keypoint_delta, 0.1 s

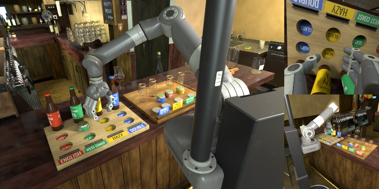R -236 528 838, 0 100 -1, -70 -1 -71, 68, tips 0 -47 176, 30 45 178, 0 45 178, -30 44 178. Base. Camera 622, -2 46 89, 100 4 0

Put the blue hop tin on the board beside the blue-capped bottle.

R545499523503500490499500508t500500500i500500499m500499500r500500500 B500500500
